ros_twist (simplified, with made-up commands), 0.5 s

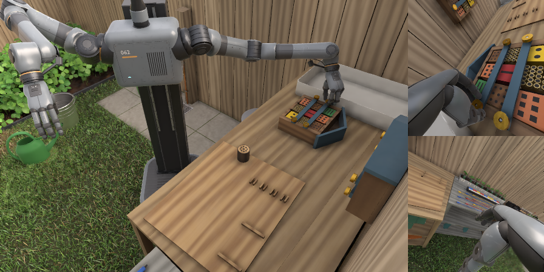R 451 -260 353, 0 1 -100, 94 34 0, 96, tips 17 -13 122, 29 106 123, 6 107 125, -18 107 121. L 98 813 98, 0 -1 -100, -98 -18 0, 23, tips 16 -25 123, 25 -63 125, 6 -65 125, -13 -42 57. Base. Camera 1196 233 946, -73 -1 -68, 3 100 -5

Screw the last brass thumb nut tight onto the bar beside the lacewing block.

right_twist: {linear: {x: 0.000, y: 0.000, z: 0.000}, angular: {x: 0.00, y: 0.00, z: 0.00}}
right_gripper: {position: 0.096}
right_thumb: {thumb_x: 0.000, thumb_y: 0.000, thumb_z: 0.000}
right_index: {index_x: 0.000, index_y: 0.000, index_z: 0.000}
right_middle: {middle_x: 0.000, middle_y: 0.000, middle_z: 0.000}
right_ring: {ring_x: 0.000, ring_y: 0.000, ring_z: 0.000}
left_twist: {linear: {x: 0.002, y: 0.003, z: -0.003}, angular: {x: -0.02, y: 0.02, z: 1.81}}
left_gripper: {position: 0.033}
left_thumb: {thumb_x: 0.001, thumb_y: 0.006, thumb_z: 0.002}
left_index: {index_x: 0.002, index_y: -0.013, index_z: 0.000}
left_middle: {middle_x: 0.000, middle_y: -0.009, middle_z: 0.000}
left_ring: {ring_x: 0.000, ring_y: 0.002, ring_z: 0.016}
cmd_vel: {linear: {x: 0.000, y: 0.000}, angular: {z: 0.000}}
